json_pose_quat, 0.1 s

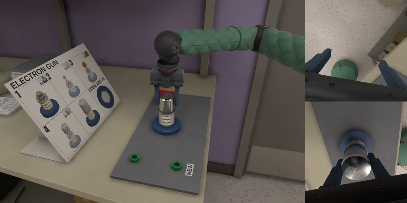R 525 -551 122, 0 0 -100, -96 27 0, 55. L 903 -24 314, 0 0 -100, 0 -100 0, 110. Camera 647 201 557, -8 -87 -49, -99 10 -2
{"right": {"position": [0.525, -0.551, 0.122], "rotation": [0.001, -0.605, 0.796, 0.001], "gripper": 0.055}, "left": {"position": [0.903, -0.024, 0.314], "rotation": [0.001, -1.000, 0.000, 0.001], "gripper": 0.110}}

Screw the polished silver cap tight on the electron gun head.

{"right": {"position": [0.525, -0.551, 0.123], "gripper": 0.069}, "left": {"rotation": [0.001, -1.000, 0.000, 0.000]}}
